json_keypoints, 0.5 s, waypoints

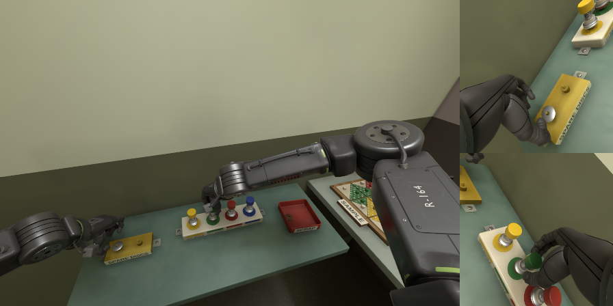R 516 -73 848, -2 -1 -100, 92 39 -3, 32, tips 12 17 104, 20 61 105, 6 62 105, -8 34 52, -18 33 48. L 504 217 817, 0 0 -100, -92 40 0, 23, tips 13 -14 90, 14 -64 92, 5 -37 62, -8 -34 55, -18 -33 50. Base. Camera 139 -24 1317, 80 -22 -56, -27 -96 0
{"right": {"points": [519.0, -72.0, 967.5, 492.0, -83.0, 848.2, 540.2, -62.7, 846.9], "thumb": [12.4, 16.9, 104.2], "index": [19.8, 61.4, 105.1], "middle": [5.7, 62.1, 105.3], "ring": [-8.1, 33.7, 51.5], "little": [-17.8, 33.3, 47.9]}, "left": {"points": [504.1, 217.1, 937.3, 484.1, 225.6, 817.4, 523.7, 208.3, 817.3], "thumb": [13.0, -14.4, 90.3], "index": [13.5, -63.9, 91.9], "middle": [5.1, -36.6, 62.2], "ring": [-8.1, -34.1, 55.3], "little": [-18.2, -33.2, 49.9]}, "base": [0.0, 0.0, 0.000]}

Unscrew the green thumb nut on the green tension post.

{"right": {"points": [519.2, -71.1, 969.4, 501.0, -51.5, 849.5, 535.8, -91.1, 849.3], "thumb": [12.8, 16.7, 104.1], "index": [20.0, 62.0, 105.1], "middle": [5.7, 62.4, 105.3], "ring": [-8.1, 33.5, 54.2], "little": [-17.3, 32.7, 50.0]}, "left": {"points": [504.2, 217.7, 936.8, 484.1, 226.7, 816.8, 524.3, 209.3, 816.8], "thumb": [12.9, -13.8, 90.8], "middle": [5.1, -36.7, 61.7], "ring": [-8.1, -34.1, 55.4], "little": [-18.1, -33.2, 49.9]}, "base": [0.1, 0.0, 0.000]}
